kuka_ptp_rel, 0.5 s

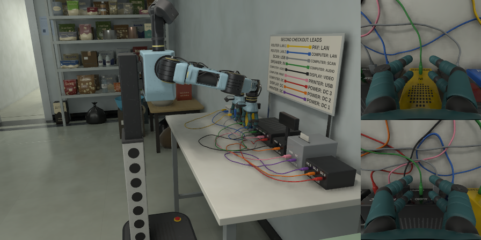R joints 77 17 -92 70 82 -81 -36, 526 -64 77, -4 0 -100, 0 100 0, 31, tips 19 -23 131, 19 24 131, -19 24 131, -19 -24 131. L joints 73 24 -86 75 77 -84 -39, 528 108 76, -4 0 -100, -1 100 0, 31, tips 18 24 131, 19 -24 131, -19 -24 131, -19 24 131. Torso joints 769. Base. Camera -106 -1443 560, 17 94 -29, 98 -19 -3

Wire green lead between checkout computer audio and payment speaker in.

R: PTP_REL {A1 6.25, A2 13.74, A3 2.61, A4 28.47, A5 4.49, A6 -7.02, A7 14.26}
R: GRIP(30.1)
R: SET_ring({ring_x 0.0, ring_y 1.3, ring_z -0.4})
L: PTP_REL {A1 4.36, A2 12.22, A3 3.22, A4 25.89, A5 5.05, A6 -7.75, A7 12.58}
L: GRIP(30.6)
SET_torso({t1 -1.6})
